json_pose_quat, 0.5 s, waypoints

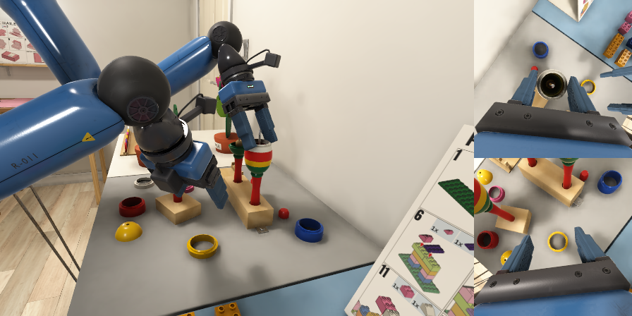R 423 -125 122, 39 42 -82, 73 -68 0, 75. L 562 -56 190, 23 -47 -85, -91 -42 -1, 55. Base. Camera 347 -536 339, 31 89 -34, 95 -31 4
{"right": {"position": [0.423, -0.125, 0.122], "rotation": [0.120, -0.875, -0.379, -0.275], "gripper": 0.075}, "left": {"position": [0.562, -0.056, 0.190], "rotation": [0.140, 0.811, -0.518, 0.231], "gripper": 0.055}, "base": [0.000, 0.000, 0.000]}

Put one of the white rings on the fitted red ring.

{"right": {"position": [0.423, -0.125, 0.121]}, "left": {"position": [0.562, -0.056, 0.191], "rotation": [0.137, 0.812, -0.519, 0.229], "gripper": 0.070}}
